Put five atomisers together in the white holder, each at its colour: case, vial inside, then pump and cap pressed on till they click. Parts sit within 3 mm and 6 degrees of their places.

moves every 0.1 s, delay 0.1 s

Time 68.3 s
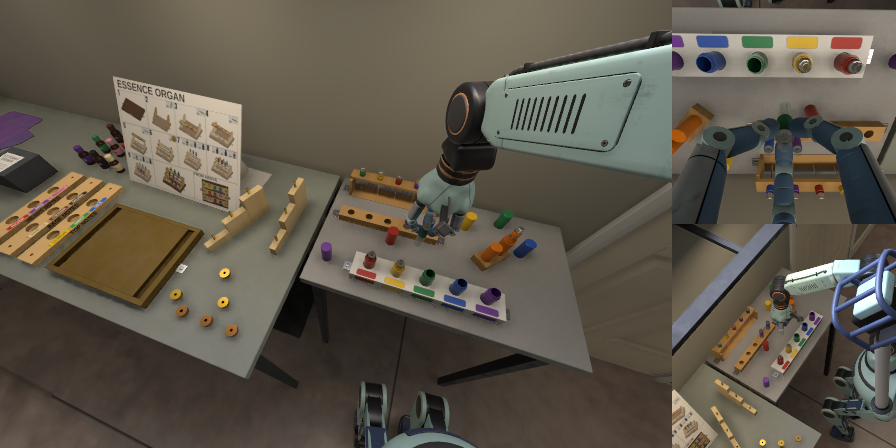C554 R549607323499600500433499574012t500487646i512507646m487507646e555508244

R512506468
R508508480
R503505491
hold
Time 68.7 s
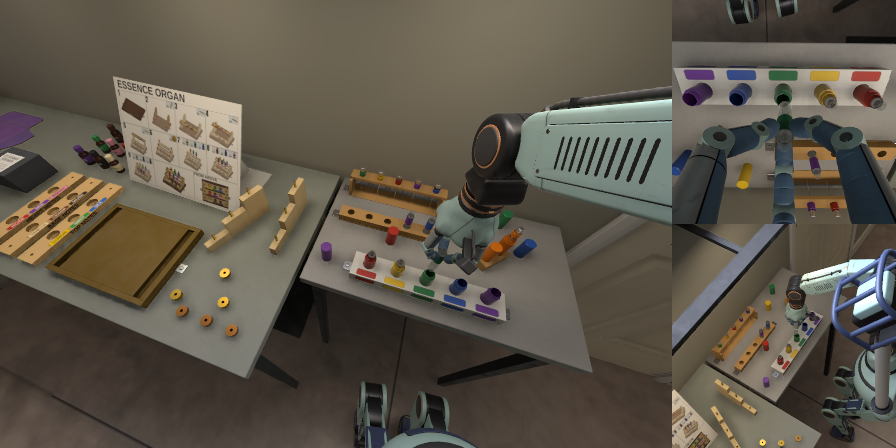C554 R553609313499600500433499574012t500487646i512507646m487507646e555507236

R500500499
hold
R500501500
R500504500500500499500
R500507499500500498500
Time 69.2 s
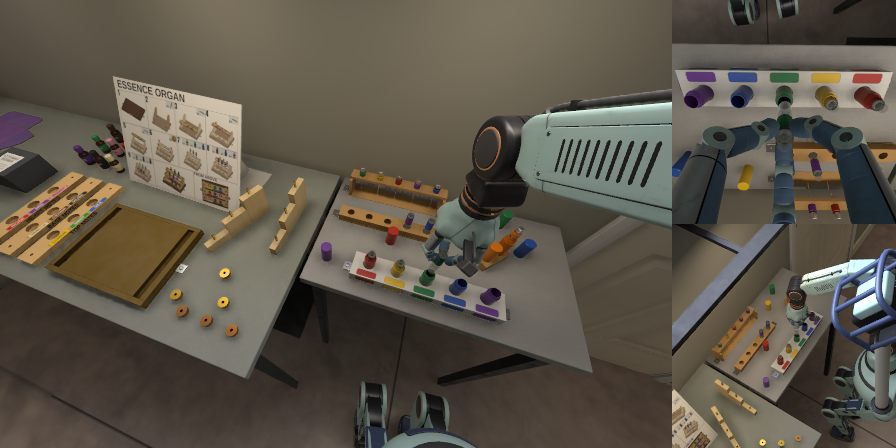C554 R553610313500600500433500574012t500487646i512507646m487507646e555507236

R500509499
R500510500
R500512500i485494492
R500514500
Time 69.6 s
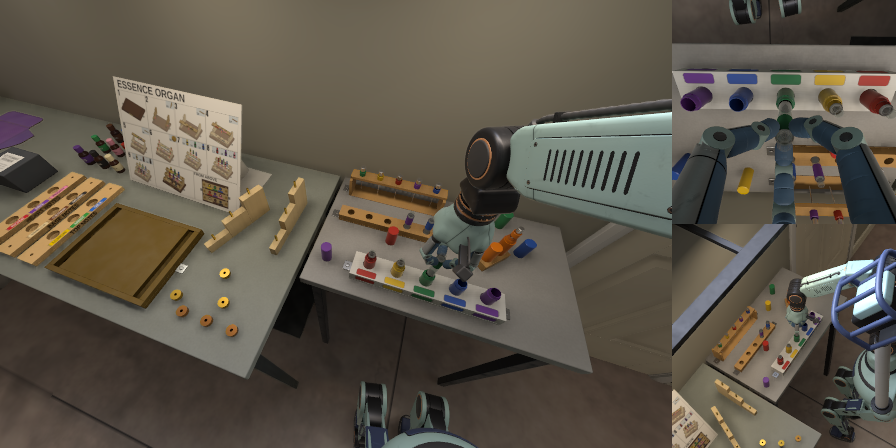C554 R553614312501600500433501574012t500487646i512507646m487507646e555507238

R500518500
R500521500
R500522500i487491492
R500520500
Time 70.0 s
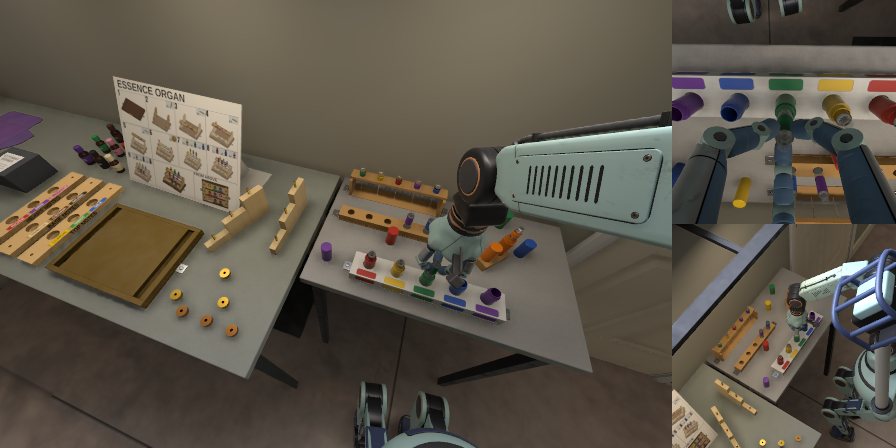C554 R553622312501600499433501574012t500487646i511509646m486507646e555508244

R500514500
R500508500m516494491
R500503500
hold
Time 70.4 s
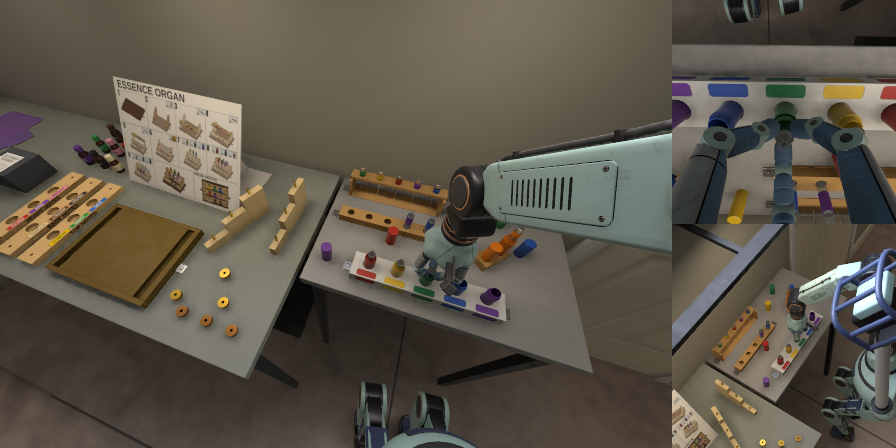C554 R553627312501600500433501574012t500487646i511508646m487507646e555509246

hold
Rt500505497i493496496m508496496
Rt500501500i499500500m500499500
Rt500498500i502501500m498501500
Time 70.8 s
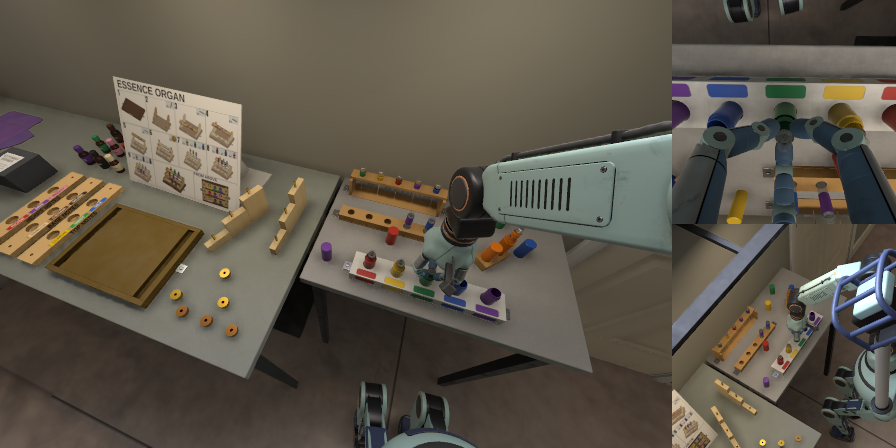C554 R553627312501600500433501574013t500486646i512509646m486508646e555509246

Rt500496500i504502500m497502500
Rt500492500i507503500m495504500
Rt500492500m494504500
Rm497502500
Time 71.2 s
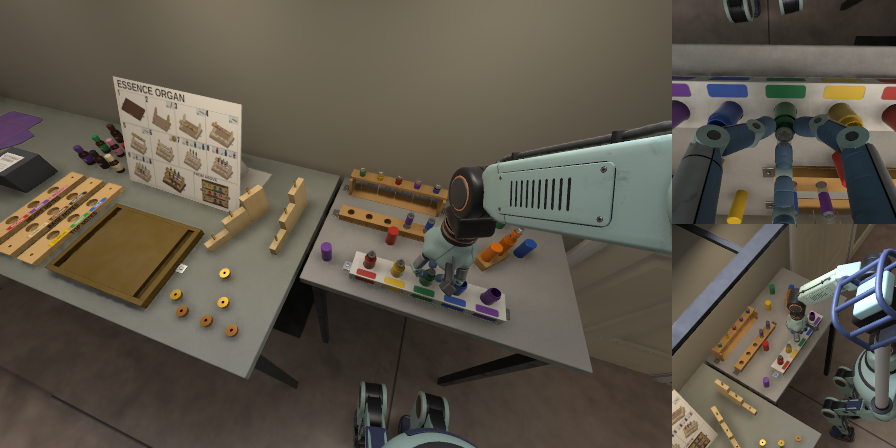C554 R553627312501600500433501574026t500479646i518511646m481511647e555509246

Rt500498500
R500495500i501500500
R500485500
R501479502
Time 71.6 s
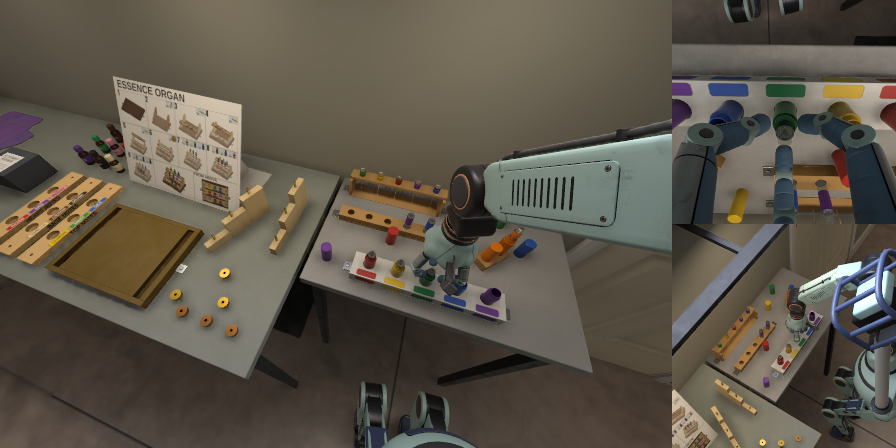C554 R553624313501600500433501574030t500477646i520512647m480512646e555508244

R502481505500500501500
R504485516500499501500
R507490530
R510494543500498501500
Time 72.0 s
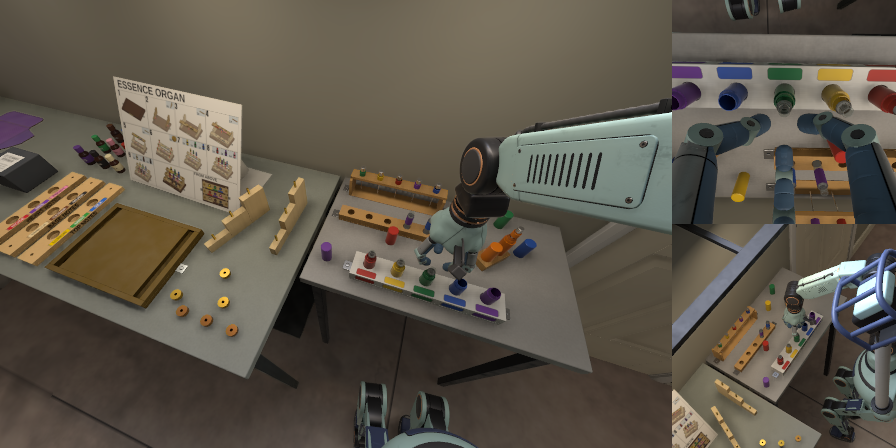C554 R555618320500600500432500573030t500477646i520512647m480512646e555509246

R512497550500498501500
R512501551500498500500
R511504549500498500500
R509507540
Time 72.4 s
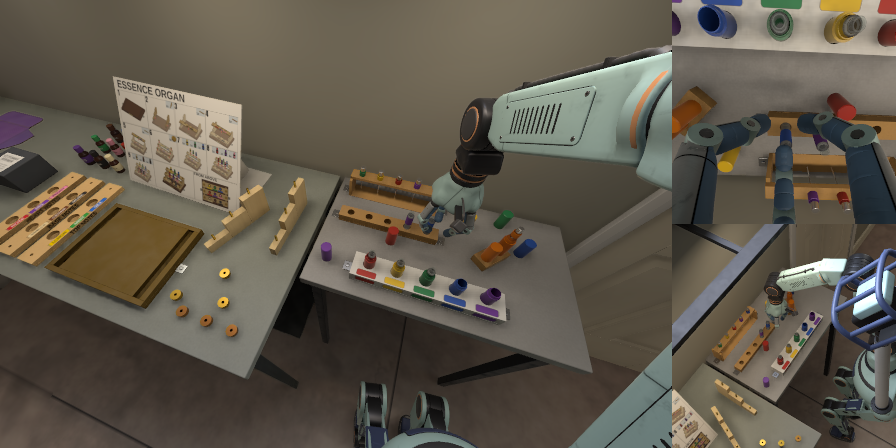C554 R559617341499600499430500571030t500477646i520512647m480512646e557516264

R507509528501499500500
R504508515
hold
hold
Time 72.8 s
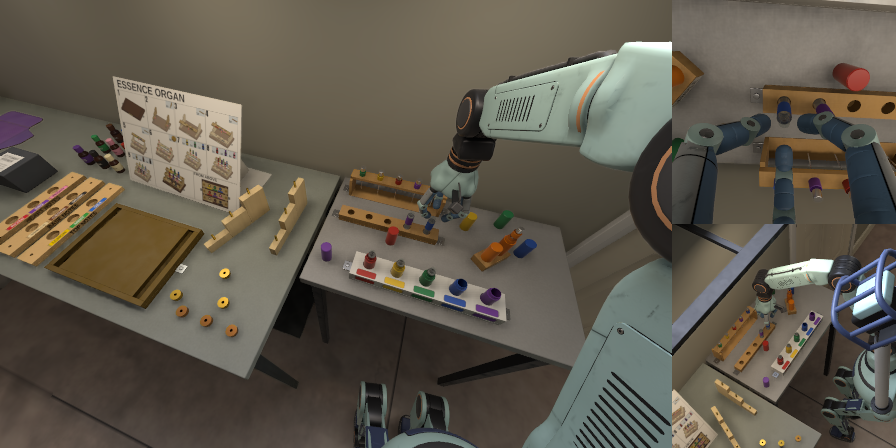C554 R561620349499600499429500570030t500477646i520512647m480512646e558520271

hold
R499508500
R499515500
R500518500
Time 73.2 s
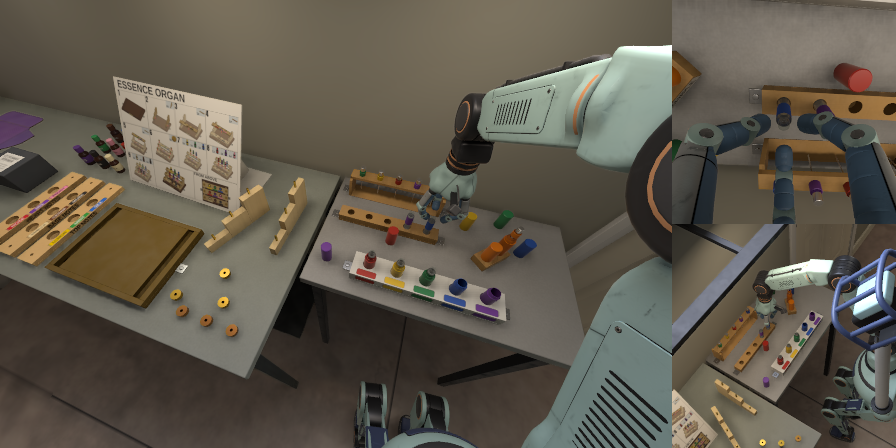C554 R561624349499600500429500570030t500477646i520512647m480512646e558521272

R500517500
R500513499
R500507500
hold
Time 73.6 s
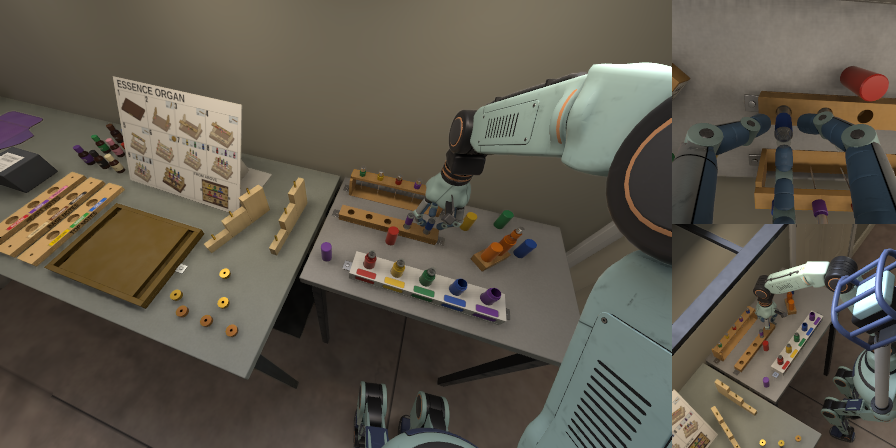C554 R561629349499600500429500570030t500477646i520512647m480512646e558522275

hold
Rt500505500i496497500m504498500
Rt500510500
Rt500504500i496497500m504498500
Rt500505500i496497500m504497500
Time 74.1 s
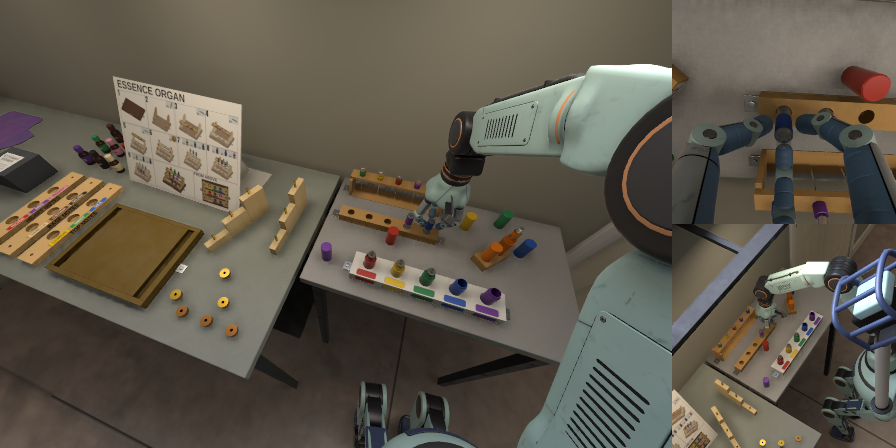C554 R561629349499600500429500570021t500483646i517510647m483510647e558522275

Ri496498500m504497500
Rt500503500i496498500m504497500
Rt500503499i496498498m504498498
Rt500507496i490495494m509495494
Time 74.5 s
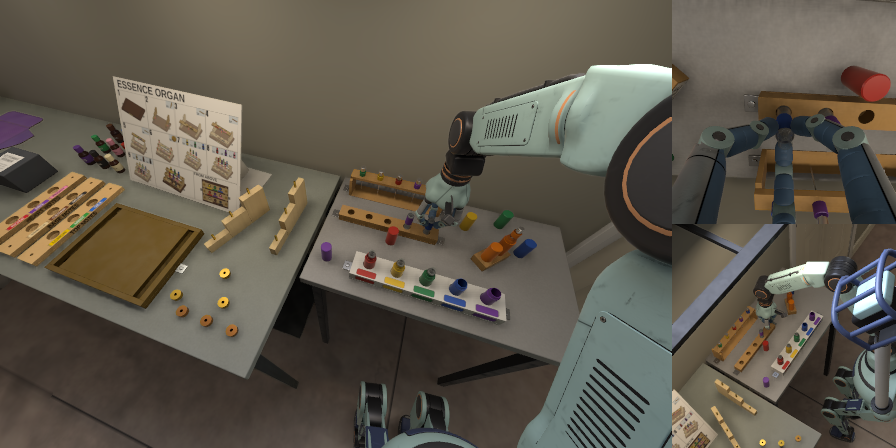C554 R561629349499600500429500570015t500485647i514508647m486508647e558522275

Rt500511494i485492491m514492491
Ri486492492
R500499500
R500490500
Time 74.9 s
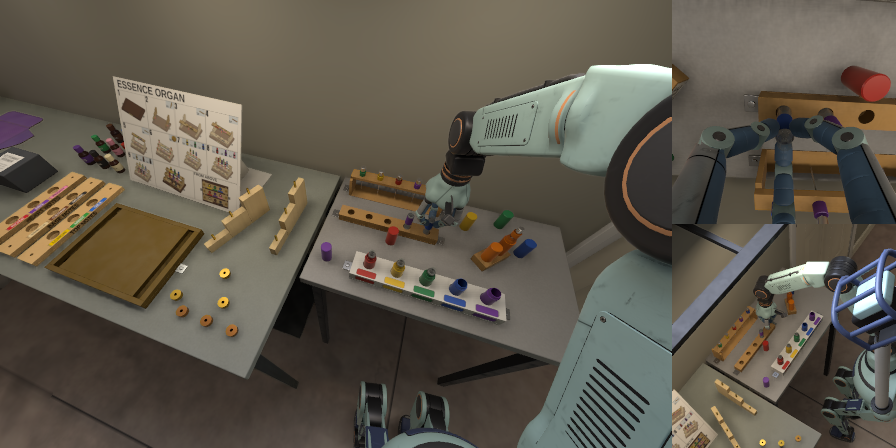C554 R561629349499600500429500570012t500487646i512507646m487507646e558522275

R500481499
R500478498i488492492
R500479495
R503480485
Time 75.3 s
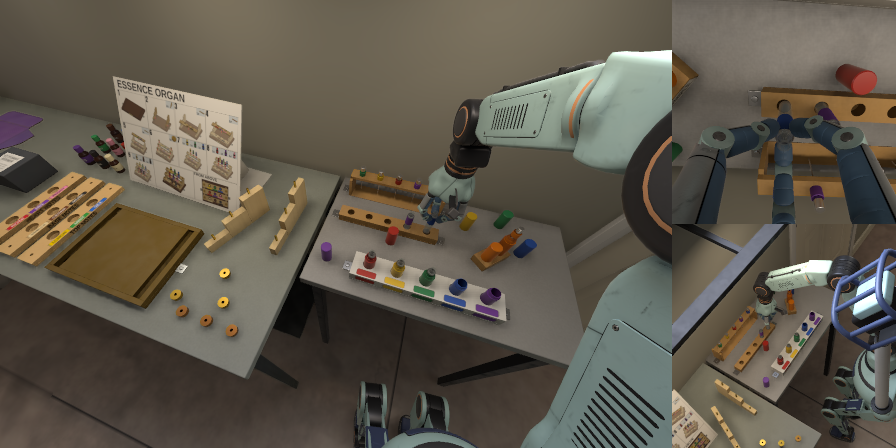C554 R561621348499600500429499570012t500487646i512507646m487507646e557519270

R505481472
R507482461
R509483455
R509486453
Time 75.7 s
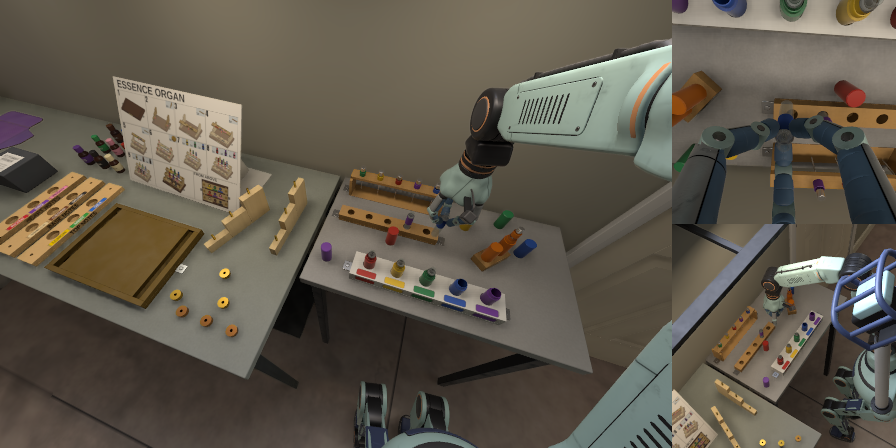C554 R564613335499600500429499570012t500487646i512507645m487507646e557512255

R509488452
R508491454
R508494457
R506499468
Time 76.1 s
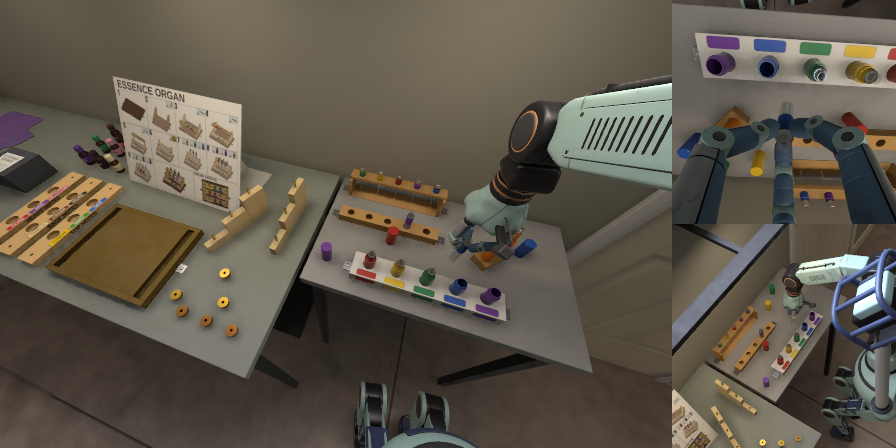C554 R568609315499600501429499570012t500487646i512507645m487507646e555507236

R504503480
R502503491
Ri489492494m514494493
R500500500
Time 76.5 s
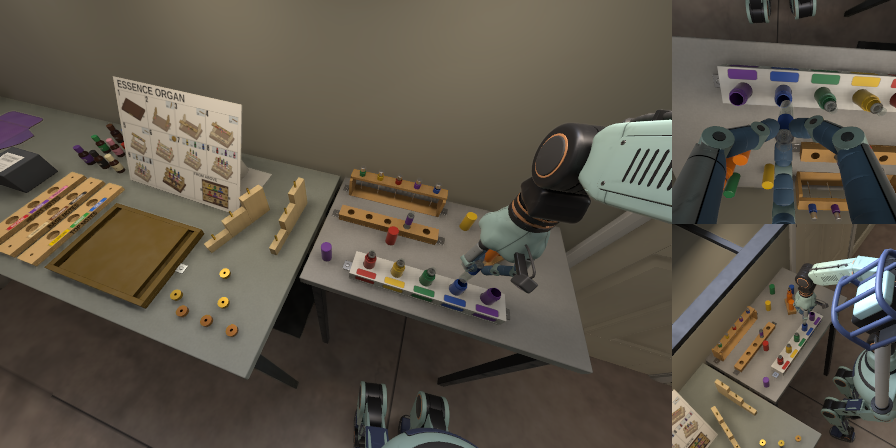C554 R569609307499600500429499570012t500487646i512507645m487507646e554506232

hold
R500501500500500499500
R499502499501500496500
R499503498501500494500
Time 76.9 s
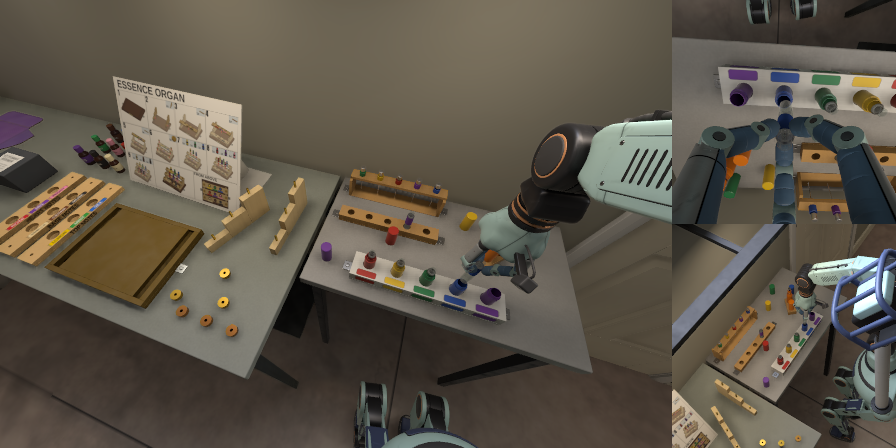C554 R569610307500600500429500570012t500487646i513507646m488508646e554506232

R499505499501500496500
R500507500501500498500
R500507500
R500507500
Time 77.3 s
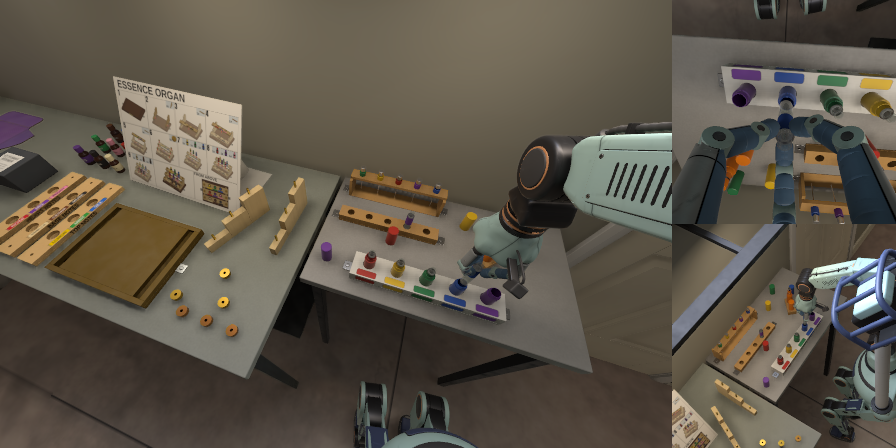C554 R569612307506600502429503570012t500487646i513507646m488508645e554506232

R500510500
R500514500i487492493m512493493
R500518500
R500521500
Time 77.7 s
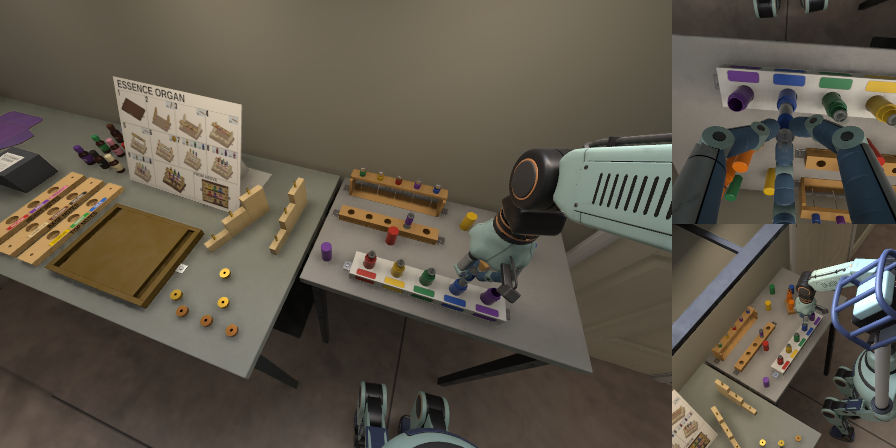C554 R569617307506600502429503571012t500487646i513507646m488507645e555507235

R500522500
R500521500
R500515500
R499507500
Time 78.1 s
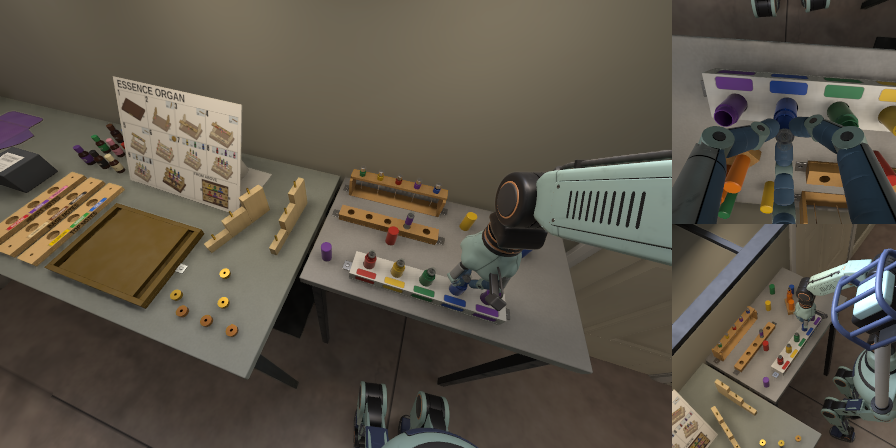C554 R569626307506600501429503571012t500487646i513507646m487507645e556508241

R499502500
hold
hold
Rt500505498i493496497m506496497
Rt500499500i499500500m501500500
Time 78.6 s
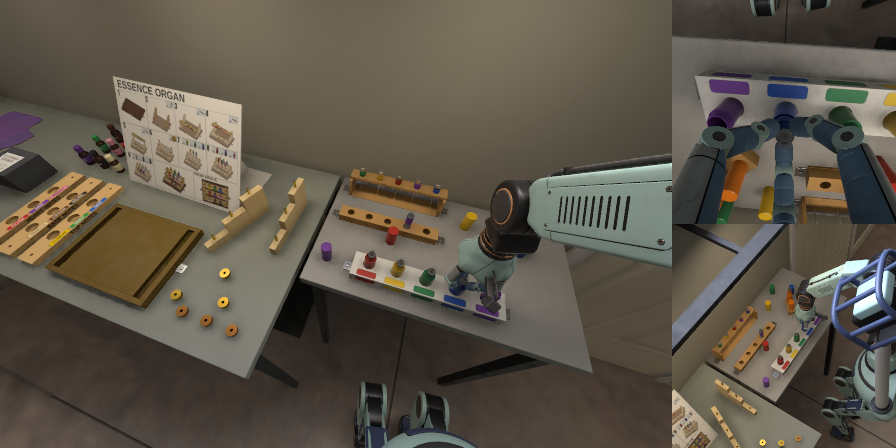C554 R569627307506600502429503571012t500487646i513507646m487507646e556508241

Rt500498500i502501500m498501500
Rt500496500i504502500m497502500
Rt500494500i506503500m494504500
Rt500493500i505504500m494504500
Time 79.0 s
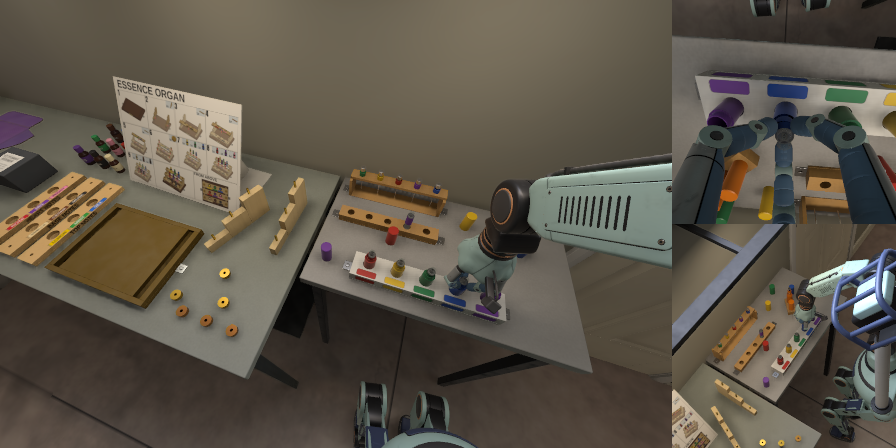C554 R569627307506600502429503571018t500483646i516508646m485508646e556508241

Rm496502500
hold
R500495500500500501500
R501485500m500500501
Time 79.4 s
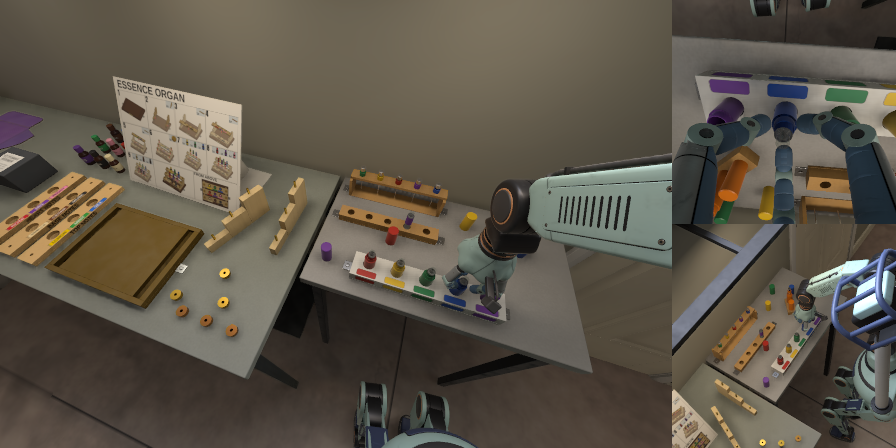C554 R569627307506600502429503571029t500477646i520511646m480511646e556508241

R500479502499500501500
R497480506499500502500
R493484517
R487488530499500502500t500500501
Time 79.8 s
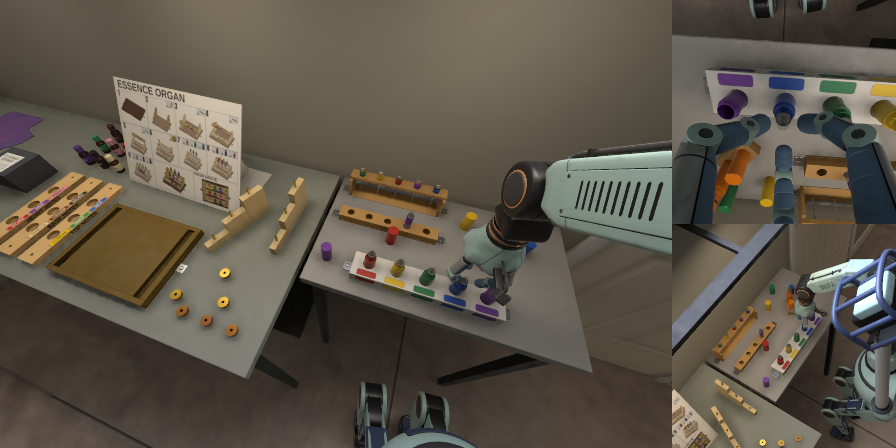C554 R568619309503600501429501571030t500477646i520512646m480511647e555507239

R483493541
R480497548500500502500
R478499550500500502500
R478501551500500502500
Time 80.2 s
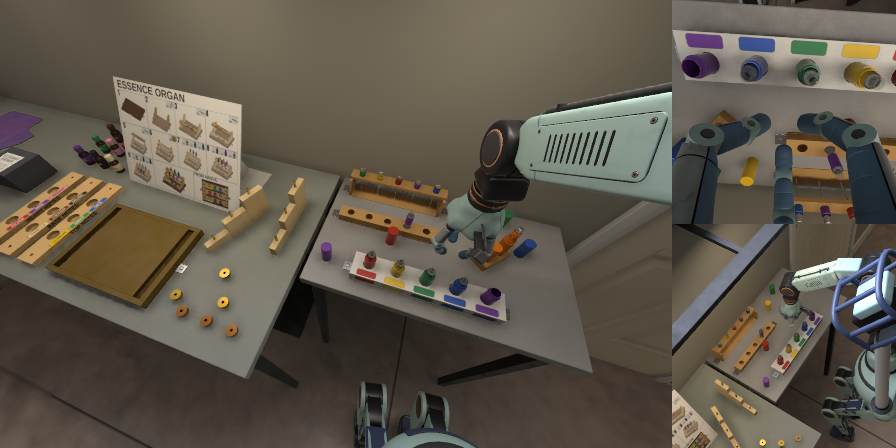C554 R560616327501600500429501570030t500477647i520512646m480511647e556511254

R480504549
R481506546
R483508538
R488510526
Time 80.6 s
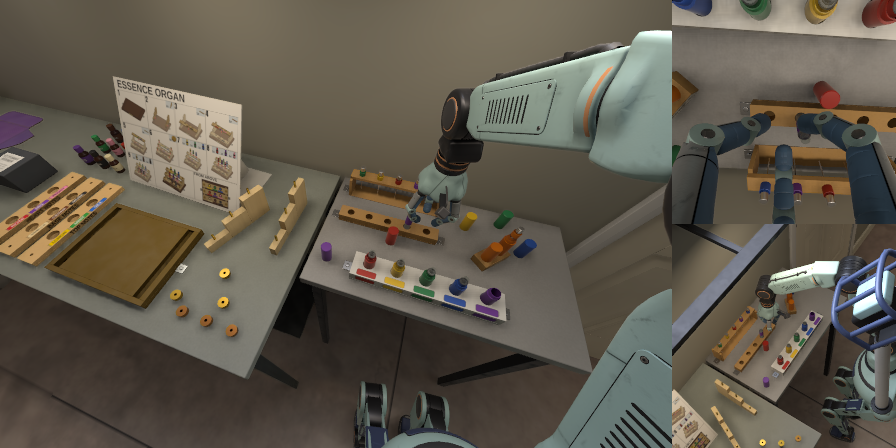C554 R551618348500600499429501571030t500477647i520512646m480511647e554520271

R494508515
R498504505
hold
hold
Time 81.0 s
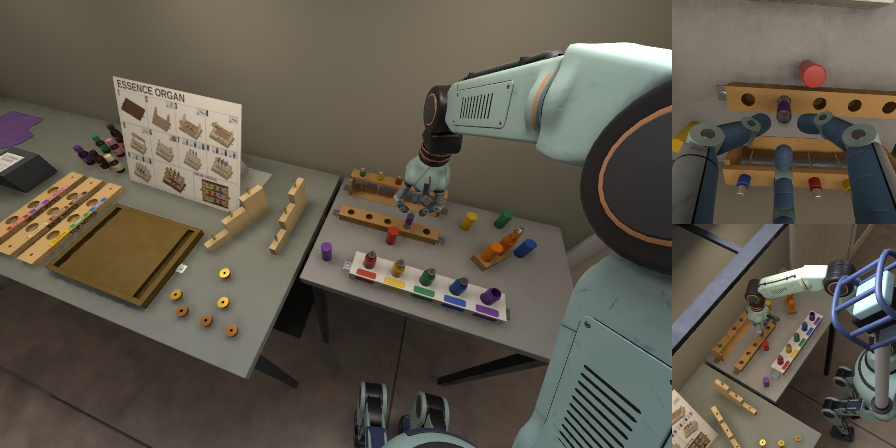C554 R548620353500600499429500570030t500477647i520512646m480511647e553522275

hold
R501507500
R501515500
R501518500
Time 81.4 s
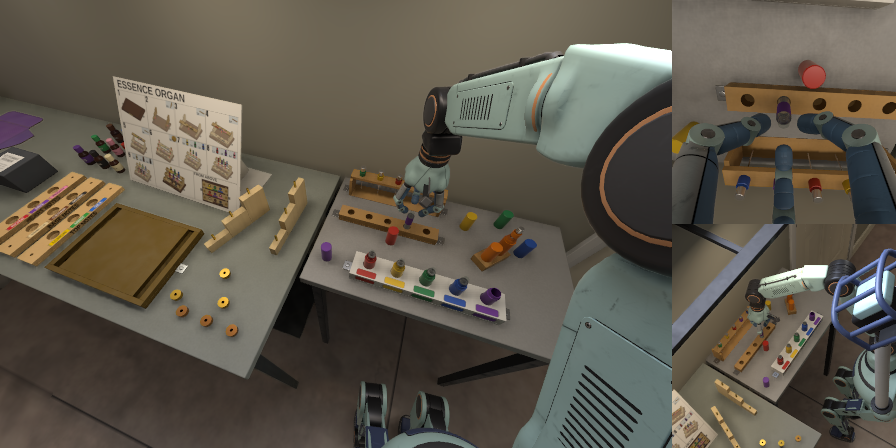C554 R549622353500600500429500570030t500477647i520512646m480511647e554523276

R500517500
R500512500
R500507500
hold
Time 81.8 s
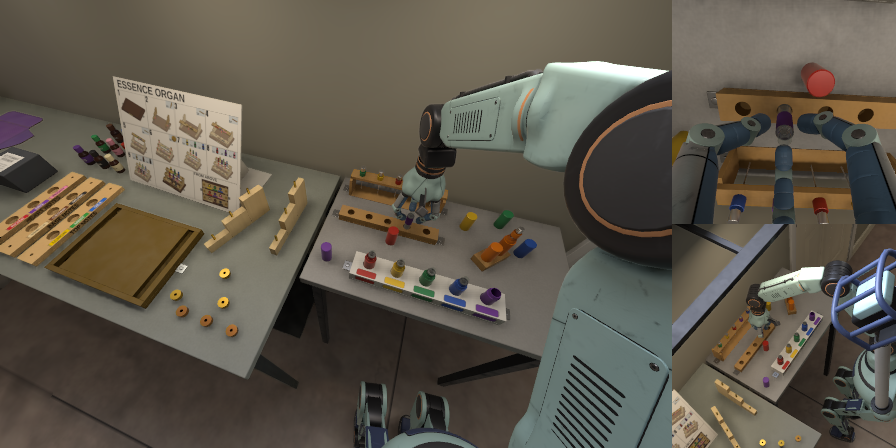C554 R549629353500600500429500571030t500477647i520512646m480511647e553524278

hold
Rt500506500i496497501m505497500
Ri492495501
Rt500506499i494497500m505497499
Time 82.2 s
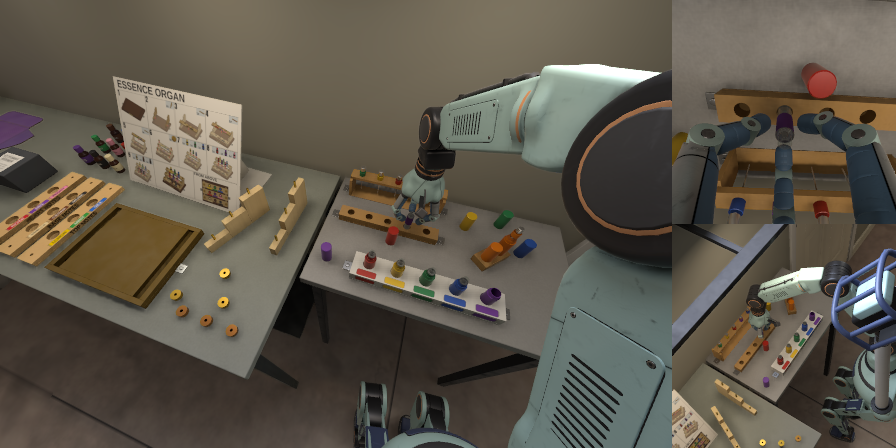C554 R549629353500600500429500571026t500480647i519511647m482510647e553524278

Rt500506499i494497499m505497499
Rt500504499i496498498m504498498
Rt500506497i492495495m509495496
Rt500510495i487492492m514492492
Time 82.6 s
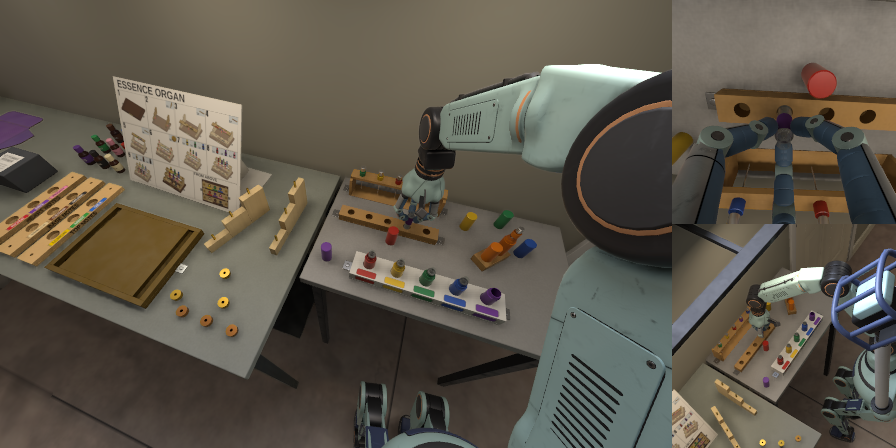C554 R549629353500600500429500571015t500485647i513508647m486508646e553524278

Rt500511495i486492492m515492492
R500498500t500510495m514493492
R500489500
R500479499
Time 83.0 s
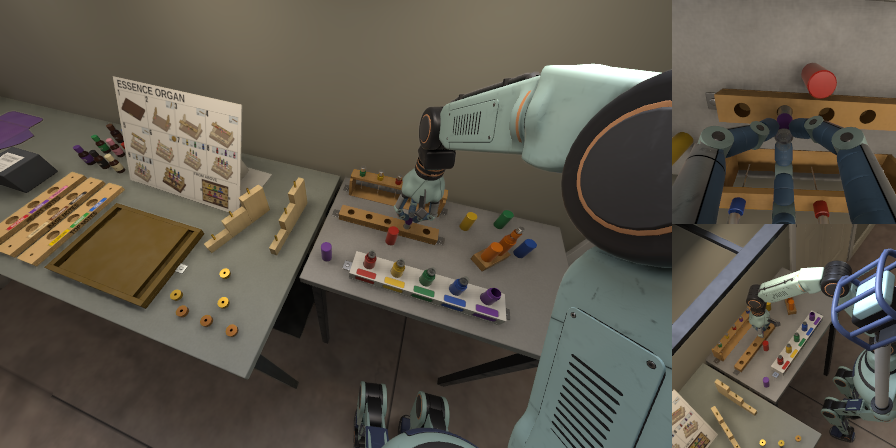C554 R549628353500600500429500571012t500486646i512507646m487507646e553524277

R502477497i488492493
R505480493
R513482482
R521483470
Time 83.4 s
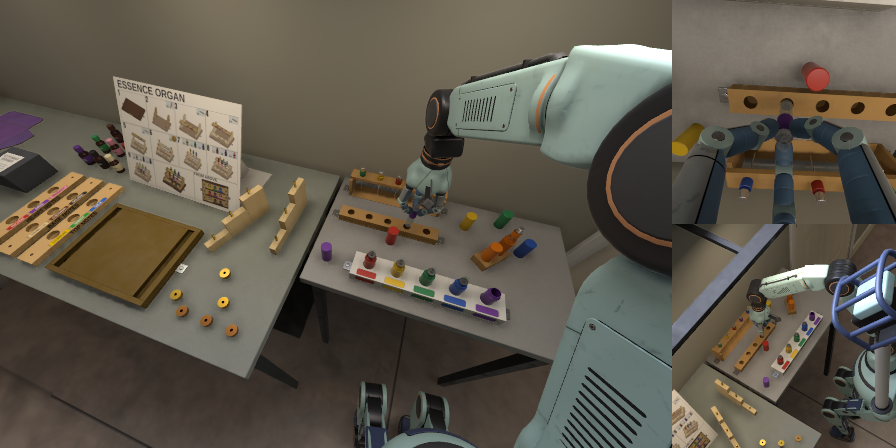C554 R550619351500600500429500570012t500486646i512507646m487507646e555519270

R527484461
R530486457
R531488456
R532490455
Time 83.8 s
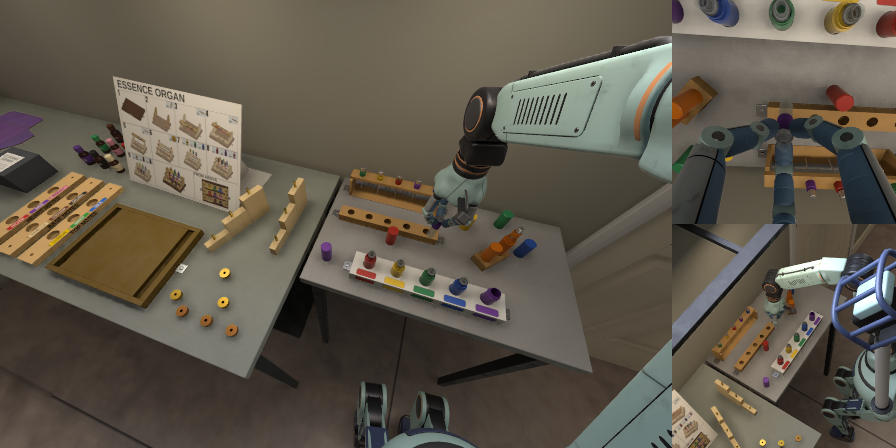C554 R562613334499600501429499570012t500486646i512507646m487507646e557511254

R532491454
R532492454
R531494456
R529496459
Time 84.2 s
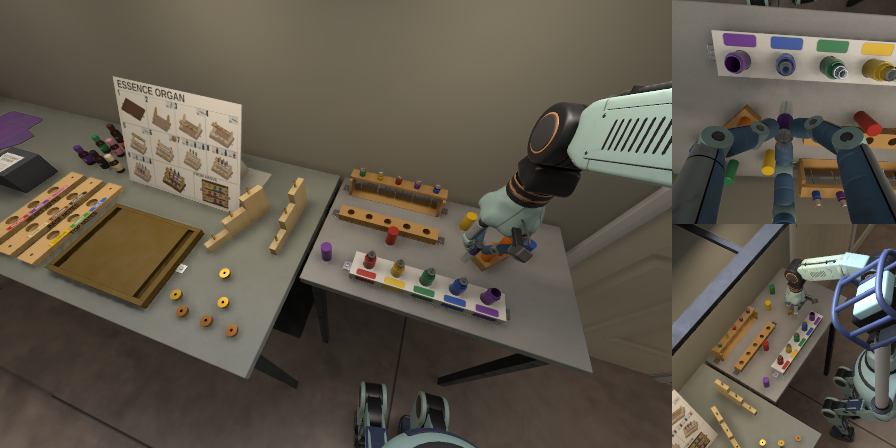C554 R576609314499600501429499570012t500486646i512507646m488507645e555507238

R523500469t500510495m512492493
R515504479
R507504490
hold
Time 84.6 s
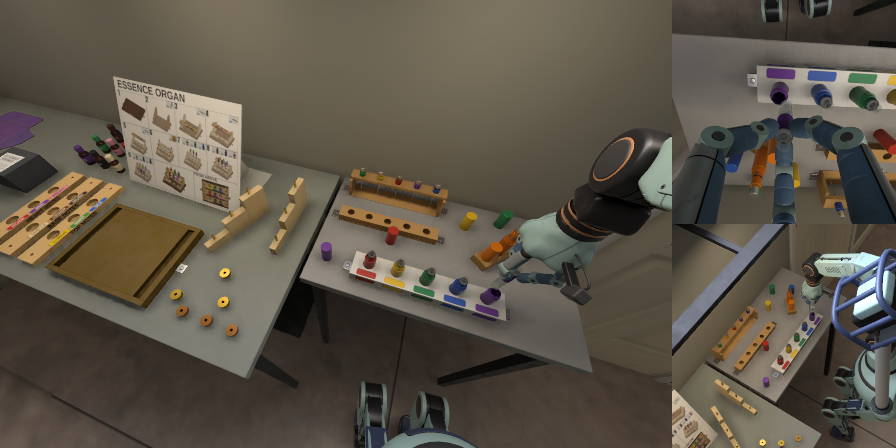C554 R585609302499600501429499570012t500486646i512507646m488507645e553506233

hold
hold
R501502500500500497500
R501503500500500494500
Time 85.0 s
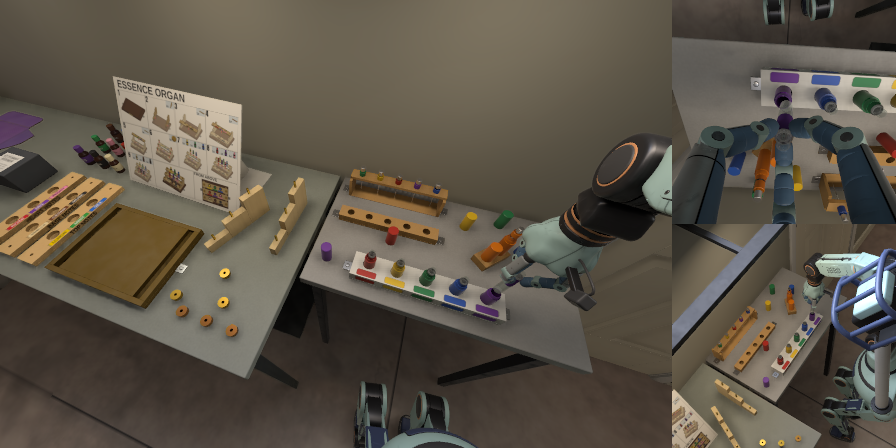C554 R585610302500600500429500570012t500486646i512507646m488507645e553506233

R500505500
R500506500
R500506500
R500507500
